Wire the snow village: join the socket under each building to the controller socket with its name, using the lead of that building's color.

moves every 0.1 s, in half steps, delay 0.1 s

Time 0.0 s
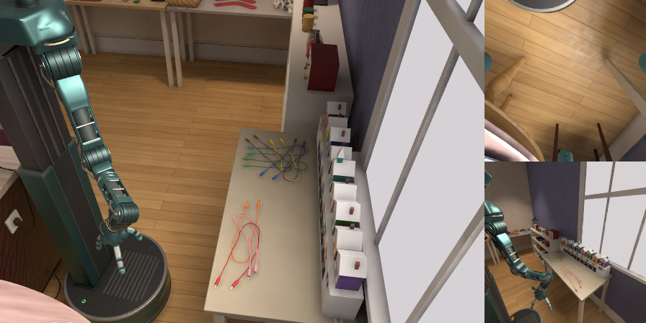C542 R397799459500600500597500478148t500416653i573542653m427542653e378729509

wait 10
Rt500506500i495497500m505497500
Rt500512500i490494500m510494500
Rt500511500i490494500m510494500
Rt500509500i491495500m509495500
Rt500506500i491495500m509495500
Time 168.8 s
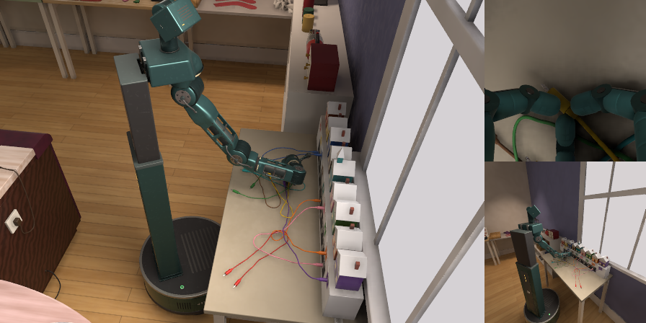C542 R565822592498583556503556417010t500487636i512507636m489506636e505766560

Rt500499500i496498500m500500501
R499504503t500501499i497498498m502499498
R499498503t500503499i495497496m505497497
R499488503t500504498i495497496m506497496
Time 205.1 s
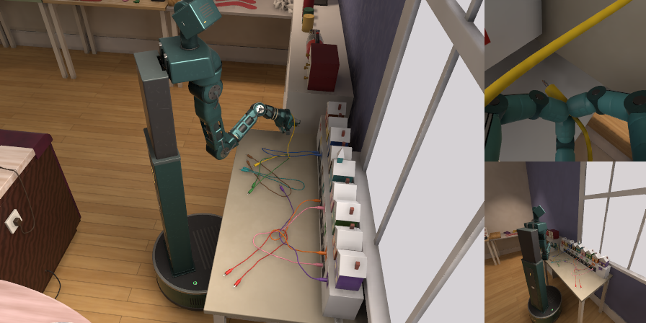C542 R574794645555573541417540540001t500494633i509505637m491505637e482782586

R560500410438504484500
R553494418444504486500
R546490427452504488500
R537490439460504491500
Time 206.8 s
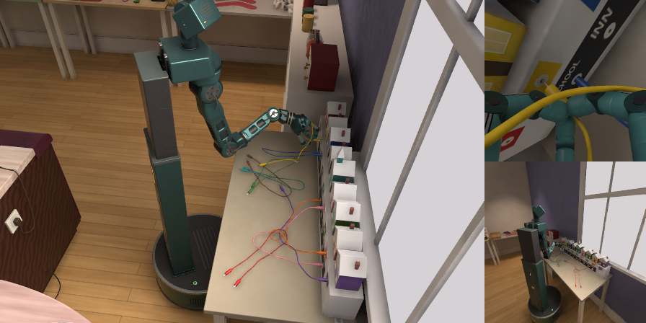C542 R595793616565575492425566509001t500494633i509505637m491505637e490780589

R508498498
R508498498
hold
hold
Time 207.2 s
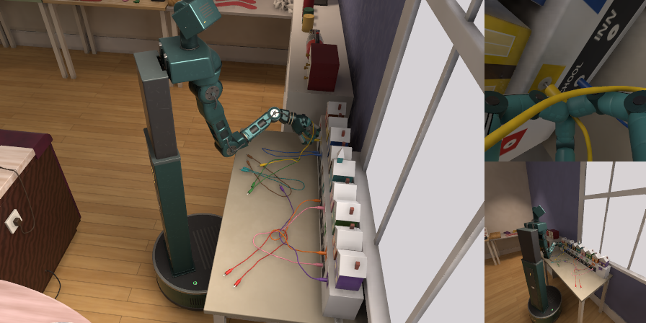C542 R596793616565575492425566509001t500494633i509505637m491505637e491780589

hold
R506500499498500492500t500508494i482490484m517490484
R511500499498500483500t500509494i481489483m518490483
R511500499498500479500
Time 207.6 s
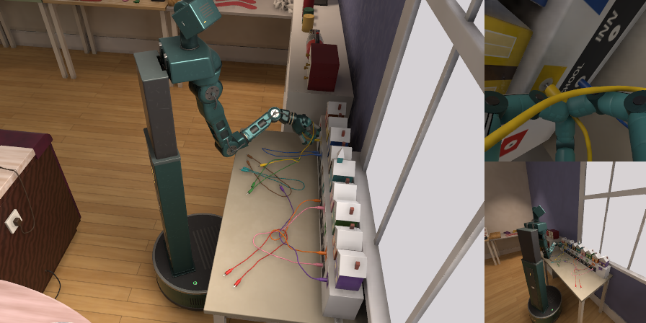C542 R596793616566574492426567509001t500494633i509505637m491505637e491780589

R513498498498500479500
R519498497497500486500
R522496495
R524494495
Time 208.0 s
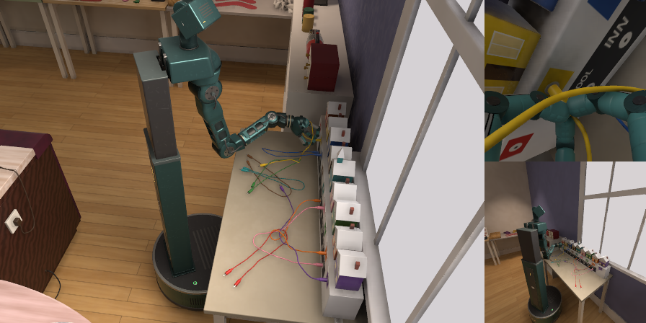C542 R598793616575565491435576508001t500496632i509505637m490506637e489780588

R529492495
R530494494
R528496493
R514496497
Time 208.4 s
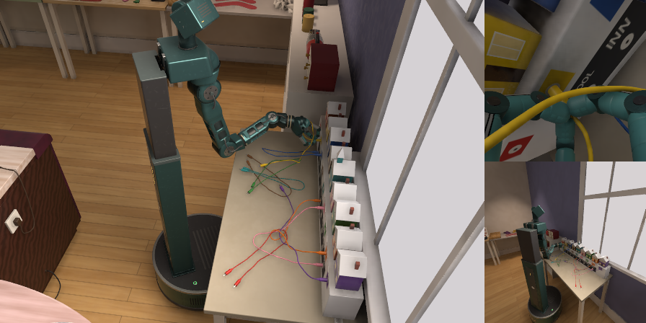C542 R598793616575565491435576507001t500496632i510506637m490506636e489780588

R503498501
R500500500
R501500502
hold
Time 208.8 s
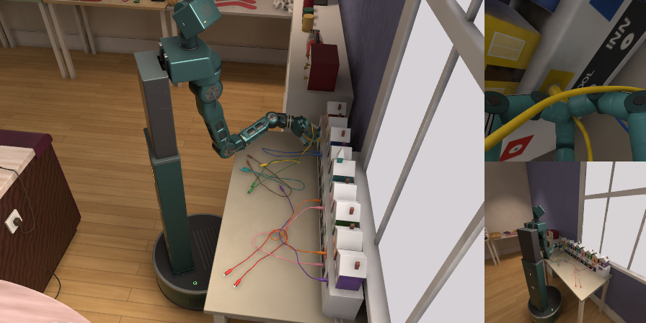C542 R598793616576565491436576508001t500496632i509505637m490506637e488780588

hold
R501500502t500506496i483490485m517490485
R498500501t500498500i492495492m508495492
Rt500489503i503502498m497501498
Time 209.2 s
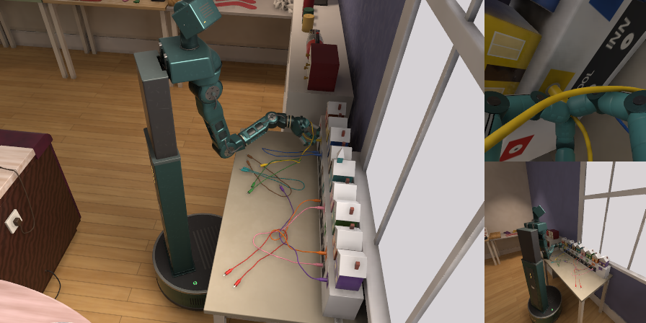C542 R598793616576565490436576508001t500495632i509505637m490506637e488780588

R496498502t500486504i507504499m493504499
R496492500t500486504i508505500m492505500
R493486499t500490502m492504501
R487478502t500494501i502501501m494503501
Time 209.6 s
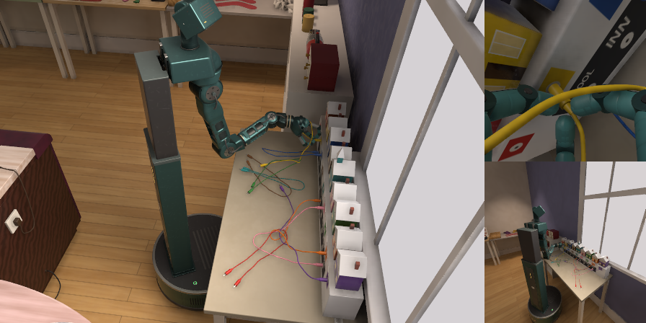C542 R597792616576565491436576508020t500481637i515509636m485509636e488780588

R479468504501500497500m496502501
R466462508500500491500t500500501
R452456511499500485500t500505498i497498498m501499499
R440452514498498479500t500510495i492496494m506497496
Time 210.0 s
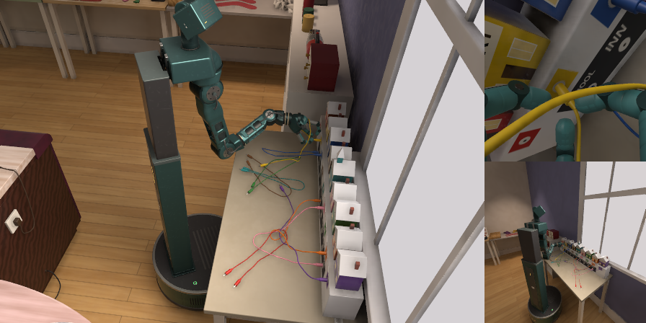C542 R594786615578562489439579507023t500477638i516509637m485509635e484781586

R434448515499498471500t500512493i488493491m509495493
R425448520500496469500t500508497i492496496m503498498
R419446521501496470500t500503500i498499500m497502503
R419446521503494474500t500500503i498499502m495503504
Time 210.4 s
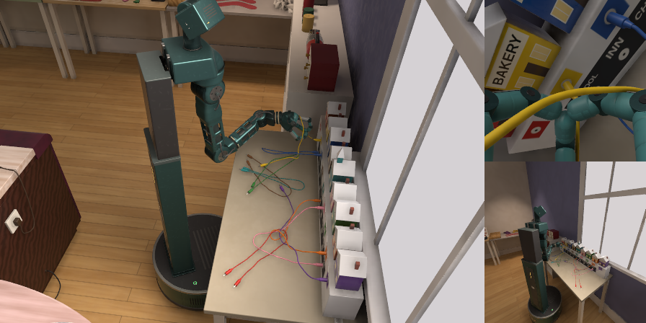C542 R586779614588545485455589504002t500488632i510506632m496502631e476782581

R490496503501500502500i499499502 B500500500
R488494504501500502500t500501501i498499501m495503502
Rt500502500i497498500m497502502
Rt500502500
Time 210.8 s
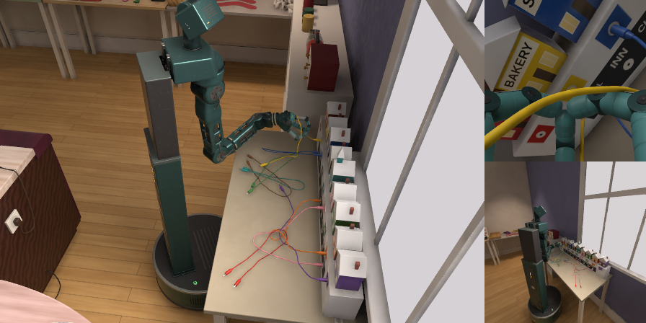C542 R585778614590538481461592502003t500488635i509505634m494503633e477782581

Rt500502500
Rt500502500i497498499m499501501
R480490510
Rt500502499
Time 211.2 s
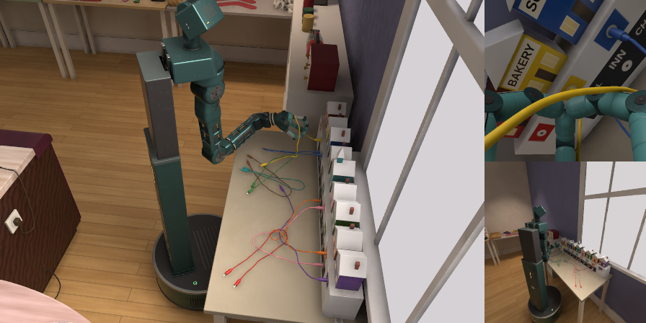C542 R584778613591537481463593502001t500490635i509505635m495503634e476782581

R487492509t500503499i496498499
Rm500500499
R486492507i496498498
R488494506t500503499
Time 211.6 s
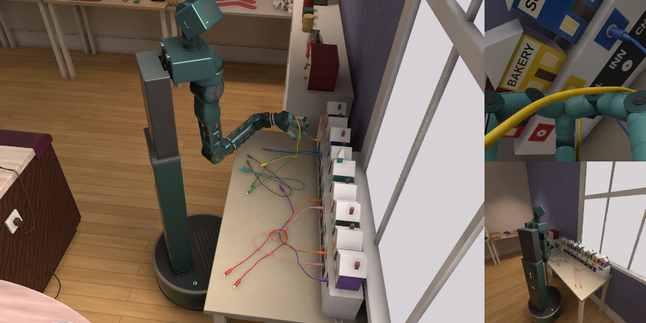C542 R584778613591537482463593502000t500491636i508505636m494503635e476782581

R490494507
R490494507m501499499
R491494505i496498498
R494498505504496504500t500504498i495497497m503498498
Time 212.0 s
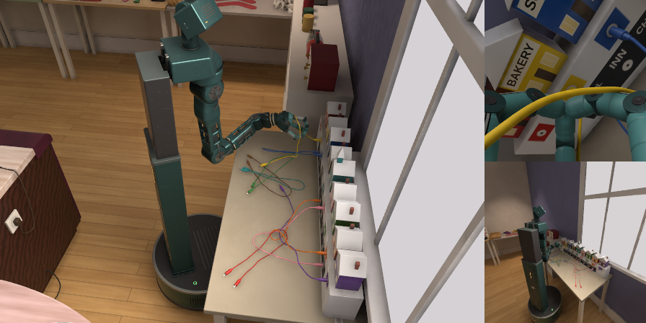C542 R585778613591537482462593502000t500491636i508504636m494503635e476782581

R504506507510496506500t500506496i492495494m506497495
R513512509513496509500
R520516508510496511500t500506496i492495494m507496495
R519516506505496509500
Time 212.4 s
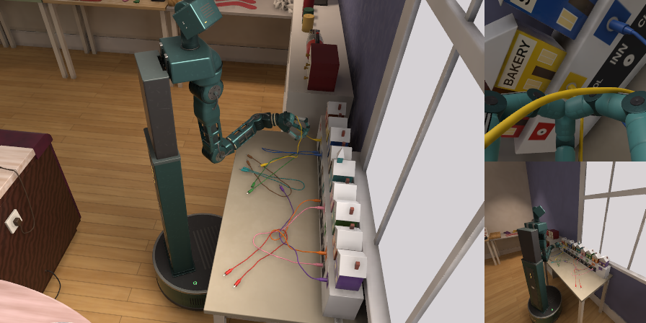C542 R586780614590541485460591506000t500492636i507504635m494503635e477782582

hold
R504504500502498504500
hold
hold
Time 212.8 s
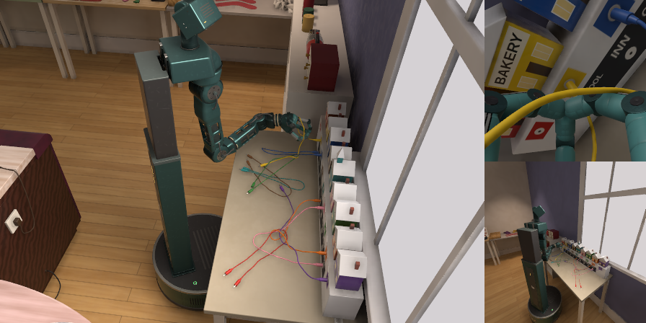C542 R589782615589545488456589507000t500492636i507504636m494503635e479782583

hold
Rt500506498i492496496m506496496
Rt500515500i497498505m501499506
Rt500529503i499499516m500500517
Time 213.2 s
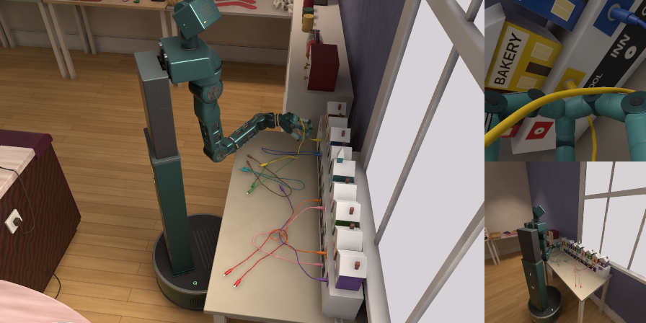C542 R589782615588545488455589508000t500493638i507504638m494504637e479782583

Rt500535501i507504522m493504523
Rt500538491i507504517m491505518
Rt500529486m498501507
Rt500509495m504498500
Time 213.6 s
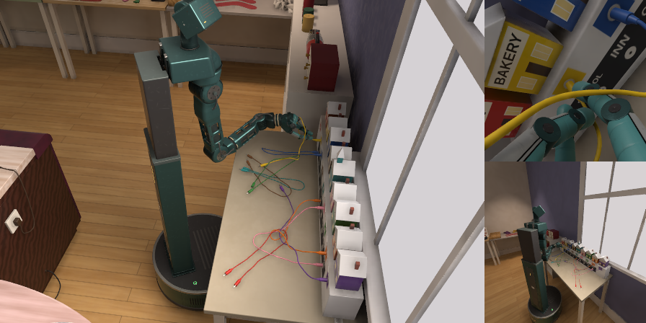C542 R589782615588545488455589508030t500531638i516509661m483510662e479782583

Rt500500499i492496498m511494497
Rt500494504i459476471m541476470
Rt500483506i446469408m552470406
Rt500474505i480489369m516491367
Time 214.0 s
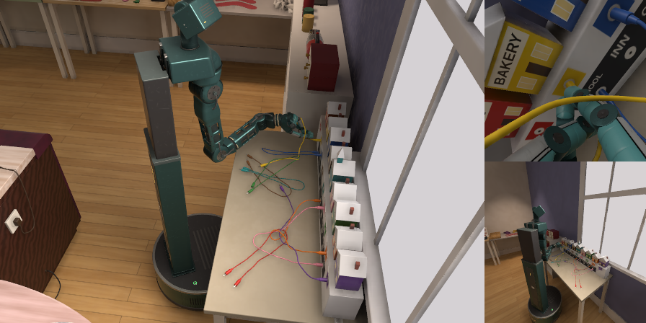C542 R589782615588545488455589508011t500530638i506504658m497502656e479782583

Rt500476502i490494366m503499369
Rm494504381
Rt500474520i501501379m484509392
Rt500470528i504502383m477513396
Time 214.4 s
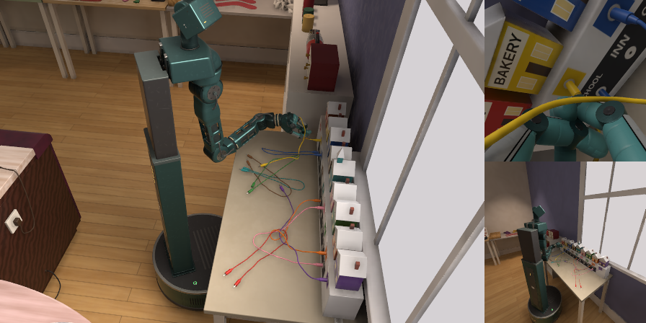C542 R589782615588545488455589508018t500530612i493496640m512493623e479782583

Rt500465533m470517398
R500496500499500498500t500459538
R497484499496498497500t500458540
R496474500496498497500t500456540
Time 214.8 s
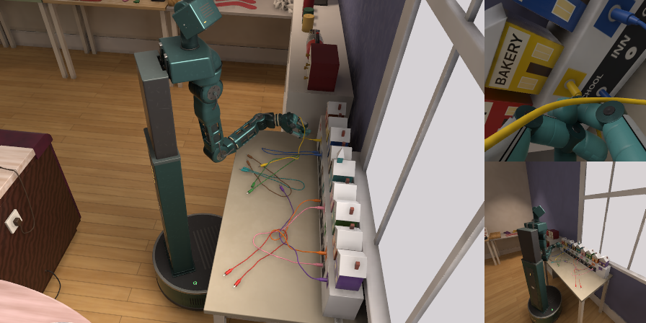C542 R589781615589544488456590507017t500527608i492495638m513493620e479782582

R496470500498498496500t500454540
R496474502t500452540
R498484501498500496500t500450541
R498492501499500498500t500449541
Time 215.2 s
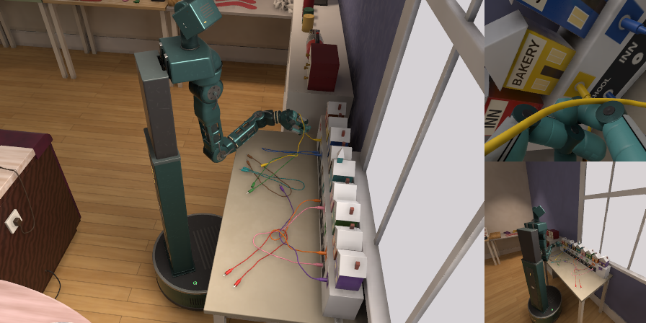C542 R589776615590542488458591505017t500526609i491495637m513492619e479782582

Rt500454539
Rt500452540
R496502500504500504500t500450541
R496516497513498513500t500449541
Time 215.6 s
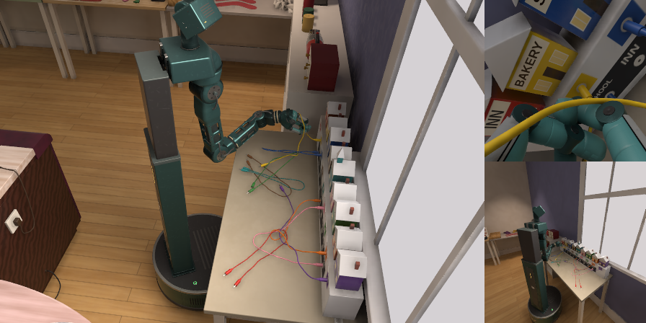C542 R589776615590542488458591505017t500526608i491495637m513492619e479782582

R495526494522498520500t500454540
R495532494525500523500t500452540
R496532493523500524500t500450541
R497530495521500523500t500449541
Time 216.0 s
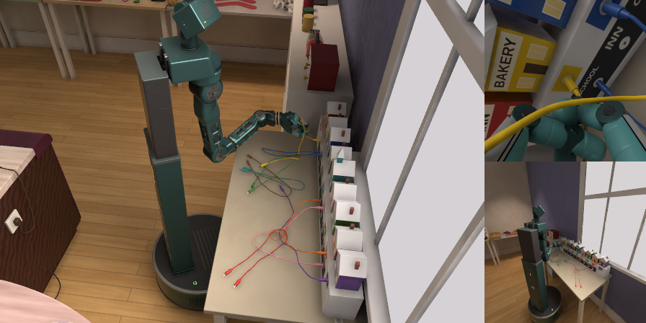C542 R587782614584555496447583517017t500526608i491495637m513492619e478782582

R499526494522504522500t500454540
R498518496528512520500t500452540
R498512496535520516500t500450541
R498508496542528517500t500449541
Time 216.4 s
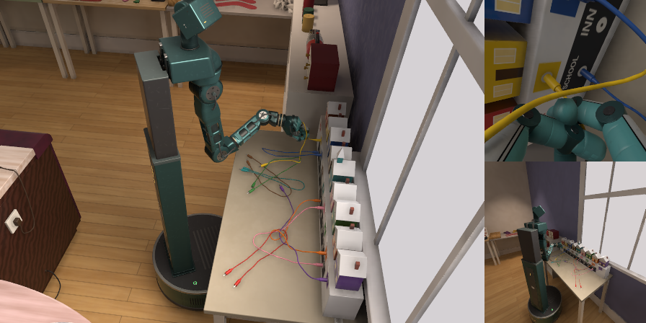C542 R587787613575566503437570534017t500526608i491495637m513492619e480782583

R499508494546532519500t500454540
R500508496547534521500t500452540
R498510496545536522500t500450541
R498510496541536524500t500449541
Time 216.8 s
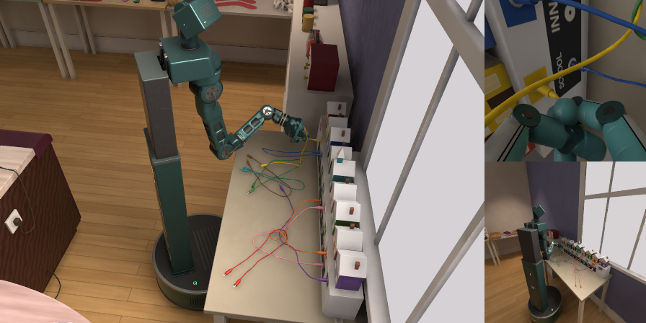C542 R586789613567574510441545567017t500526608i491495637m513492619e485781586

R497508495537536524500t500466536
R498508496533534521500t500474532
R498508496527530518500t500479534
R498506496522524516500t500480539m469518402
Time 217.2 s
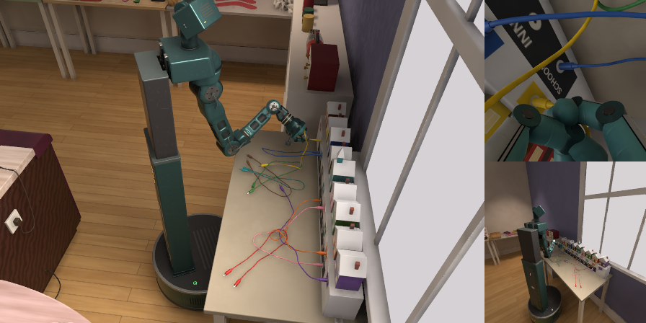C542 R586791612558580515455516588016t500523599i491495636m513493618e493779589

R499504498513518513500t500479542
R500502500506510508500t500478542
R502500499
hold
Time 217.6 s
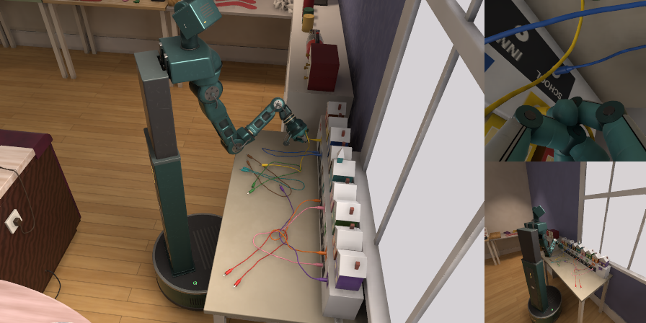C542 R585792612554583516464505593016t500525599i491495636m513493618e498777591

R500500500500500500500t500477542
R500500500
R500496500
R497484499500496504500t500477541
R496474497500494509500
R496470497500494509500t500478541m474515402
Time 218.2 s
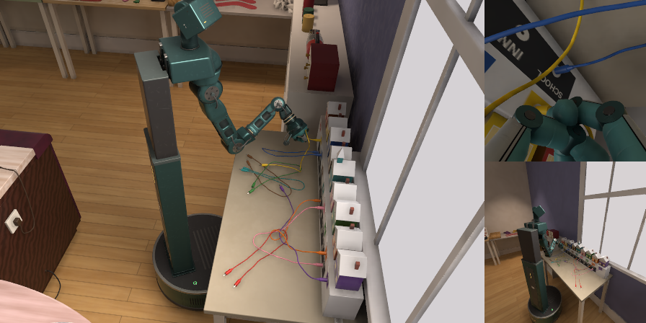C542 R585790612553583516464505593017t500525600i491495636m513493618e498777592

R496470497500496509500t500477541m483510403
R496472497500496509500m476514401
R497476499499496507500t500476540m470517401
R497486499m469518403
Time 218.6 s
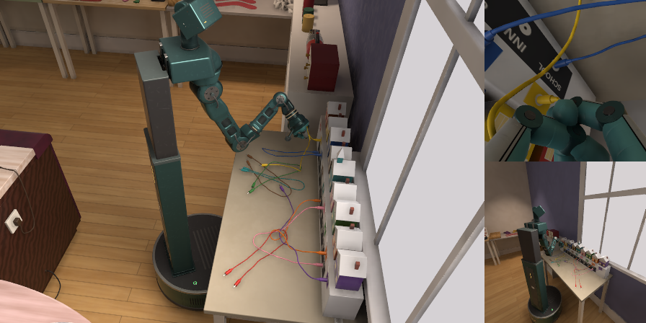C542 R584785611546587518460502592017t500526601i491495636m513493618e503775593

hold
Rt500475539
hold
R493500504501500497500
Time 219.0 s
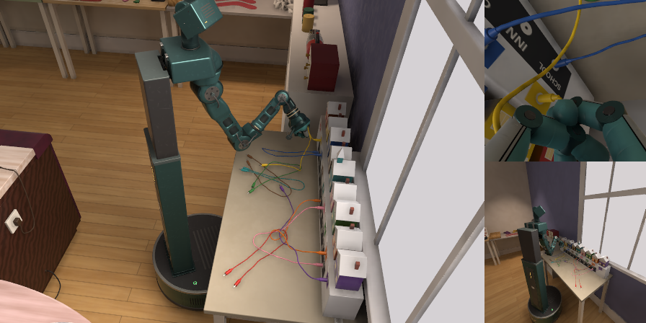C542 R584784611544588517459502591018t500526603i491495636m513493618e505774594

R491518513500502496500t500477536
R484532522501504493500t500476536
R482536527501504493500t500478534
R483532529501504493500t500474535
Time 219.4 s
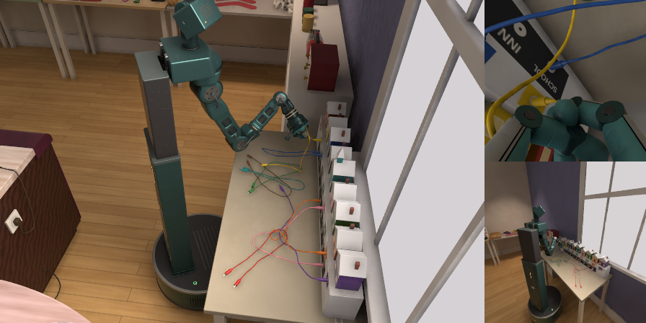C542 R582788614547587517461503592018t500527606i491495636m513493618e500776593

R487518531500504496500
R488508526500504496500
Rt500479530
R496500504t500478533
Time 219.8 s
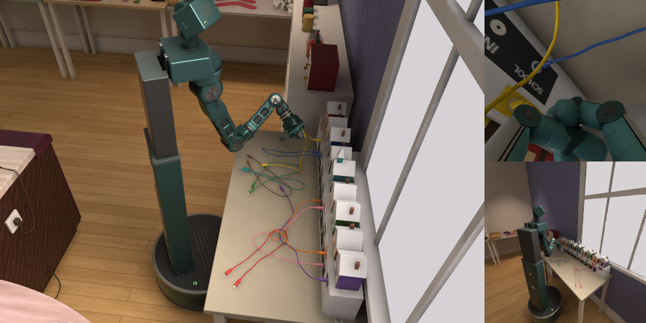C542 R580792619550585515464505593018t500526606i491495636m513493618e498777594

Rt500478541
Rt500479541
Rt500482540i500500391m494503406
Rt500465549i480489414m506497422
Rt500431559i475486459m518489468
Rt500408557i501500502m497502517
Rt500401553i549528522m447530539
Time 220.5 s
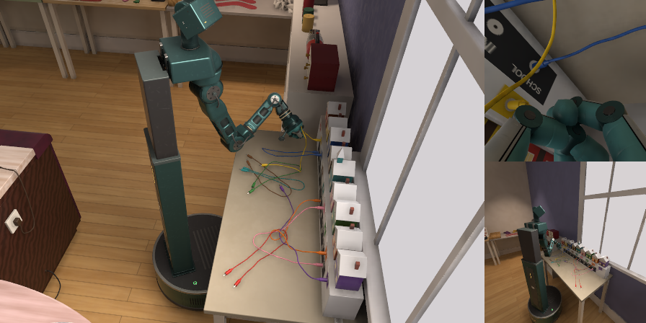C542 R580792619551585515464505593016t500525602i492495637m513492619e497777595

Ri580546511m413550529
Rt500402532i560535505m414549514
Rt500458500i536521497m439535491
Rt500483496i517510495m454527482
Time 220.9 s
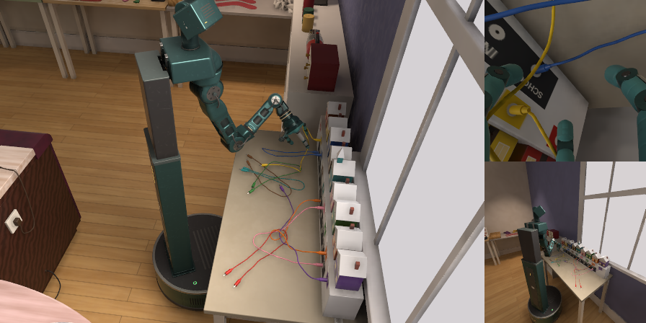C542 R580793618550586514466505594106t500433657i556533658m456526660e497777594

Rm459524479
Rm462522477
R495480521m467519478
Rm471517478
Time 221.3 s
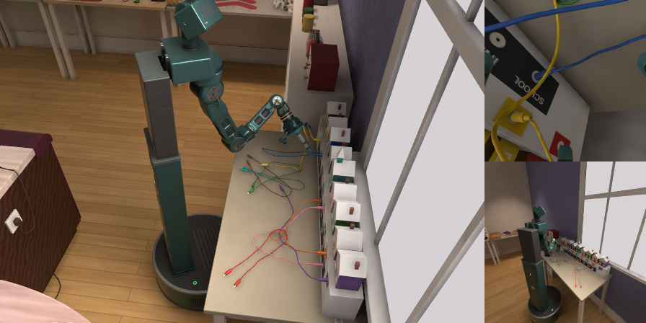C542 R580794617548587513467504594148t500417653i573542653m429541654e498777594

Rm477513482
Rm490506491
R496488504m498501497
Rm503498501
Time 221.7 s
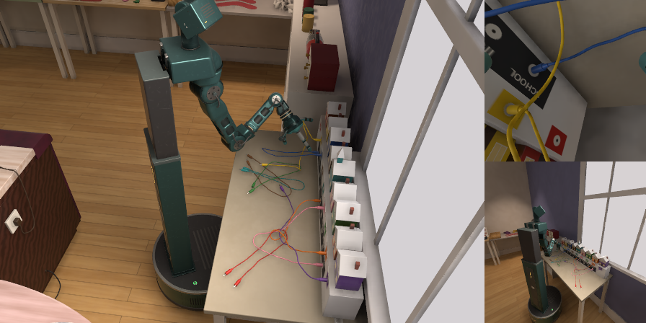C542 R580793619549586514465504594148t500416653i573542653m406554639e498777595

Rt500501500i499500500m516491510
Rt500518507i492495504m520489513
R496490504500498496500t500552510i479488508m535480517
Rt500581502i460477510m549472514
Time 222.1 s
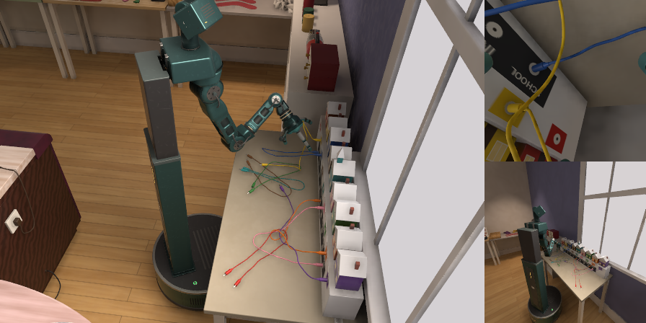C542 R580793619550586515465504594148t500420654i572541654m422545649e498777595

Rt500595479i453473506m552470508
Rt500567476m537479502
R500500500i480489499m519489499
Rt500512491m509495499
